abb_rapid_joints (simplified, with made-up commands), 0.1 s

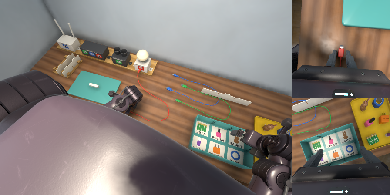R joints -16 -2 2 126 -1 -89 -2, 425 -230 168, 34 0 -94, 0 -100 0, 110. L joints -23 24 -12 108 8 -91 117, 299 320 18, -10 33 -94, 96 28 0, 27. Torso joints 795. Base. Head 34 62. Camera 106 37 747, 39 27 -88, 56 -83 0
T_ROB_R: MoveAbsJ [-16.1,-1.7,1.9,125.8,-1.0,-89.4,-1.7], v10, fine, tool0;
T_ROB_R: g_MoveTo 110.0;
T_ROB_L: MoveAbsJ [-23.4,24.0,-11.7,108.2,7.9,-91.2,117.5], v10, fine, tool0;
T_ROB_L: g_MoveTo 26.8;
Set_torso [795.4];
Set_base [0.0,0.0,0.0];
Set_head [34.3,61.8];

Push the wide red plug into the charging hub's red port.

T_ROB_L: MoveAbsJ [-23.2,23.9,-11.9,107.5,7.9,-90.5,117.5], v40, fine, tool0;
Set_base [-0.1,0.0,0.0];
Set_head [34.2,61.8];
